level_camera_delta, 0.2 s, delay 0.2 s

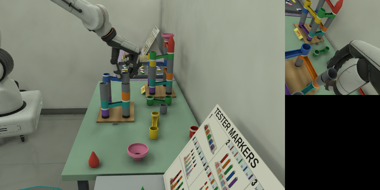R -76 327 1031, 0 100 3, 85 -1 53, 30, tips 22 40 176, 34 92 178, 9 91 178, -15 60 80, -31 60 72. Base. Camera 556, 0 38 92, 100 0 0

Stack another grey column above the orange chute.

R499510501500500500485t501514496i499494498m500493497r500500500l501500500 B500500500
